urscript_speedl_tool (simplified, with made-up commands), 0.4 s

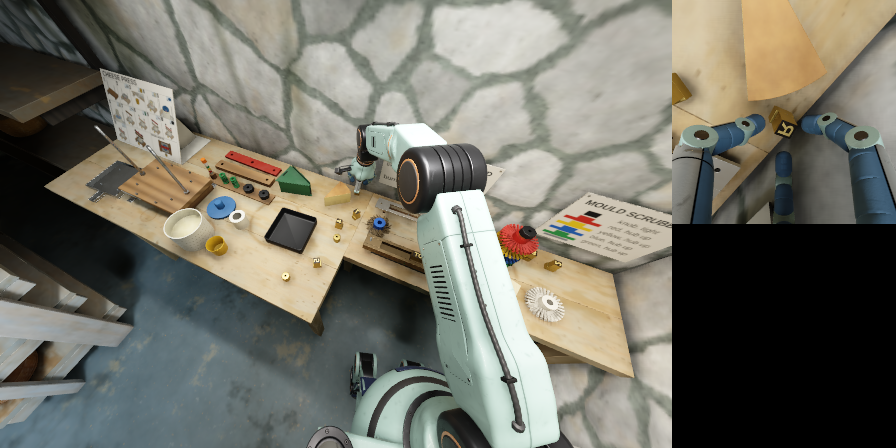R 87 654 605, -6 98 19, 24 -17 95, 41, tips 0 -29 147, 24 14 147, -25 14 147. Base. Camera 717, 0 84 54, 100 0 0

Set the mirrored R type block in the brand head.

speedl(in_tool([-0.001, 0.002, 0.007, 0.00, 0.00, 0.02]), a=5)
rq_move(179)
set_thumb([0.000, 0.000, 0.000])
set_index([0.000, 0.000, 0.000])
set_middle([0.000, 0.000, 0.000])
set_base([0.000, 0.000, 0.000])
